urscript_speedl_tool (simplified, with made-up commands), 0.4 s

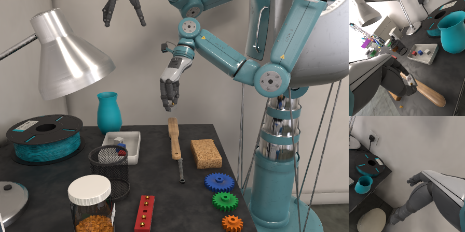R -160 89 1029, 0 100 0, -100 0 -5, 96, tips 15 -12 123, 21 106 124, 4 106 125. L -11 304 846, 1 100 0, 41 0 91, 22, tips 15 -21 124, 15 -70 125, 6 -45 63. Camera 413, 0 38 93, 100 0 0

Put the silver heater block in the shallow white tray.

right: speedl(in_tool([0.000, 0.000, 0.000, 0.00, 0.00, 0.00]), a=5)
right: rq_move(0)
right: set_thumb([0.000, 0.000, 0.000])
right: set_index([0.000, 0.000, 0.000])
right: set_middle([0.000, 0.000, 0.000])
left: speedl(in_tool([0.105, -0.157, 0.001, 0.01, 0.00, -0.66]), a=5)
left: rq_move(237)
left: set_thumb([0.000, 0.000, 0.000])
left: set_index([0.000, 0.000, 0.000])
left: set_middle([0.000, 0.000, 0.000])
